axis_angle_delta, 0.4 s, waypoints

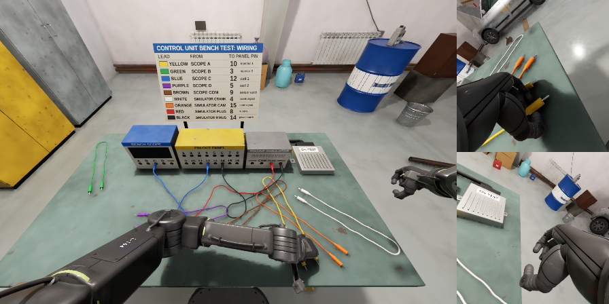R 382 -489 187, 2 5 -100, 87 -50 0, 13, tips 14 21 90, 14 58 92, 6 36 62, -8 34 55, -18 33 50. L 241 -233 -3, -7 -2 -100, -27 96 0, 12, tips 14 -22 90, 14 -57 91, 5 -36 62, -8 -34 56, -18 -33 50. Base. Head 0 46. Camera 132 -3 603, 69 0 -72, 0 -100 0

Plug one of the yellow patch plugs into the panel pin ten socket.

right position: 0.0 0.0 0.0; thumb: 0.0 0.0 0.0; index: 0.0 0.0 0.0; middle: 0.0 0.0 -0.1; ring: 0.0 0.0 -0.1; little: 0.0 0.0 -0.1
left position: 0.0 -0.1 0.2; rotation: 0.98 0.11 -0.16 0.1; gripper: 0.4; thumb: 0.0 -0.5 0.0; index: 0.1 0.7 0.0; middle: 0.1 0.0 0.0; ring: 0.0 0.0 0.0; little: 0.0 0.0 0.0
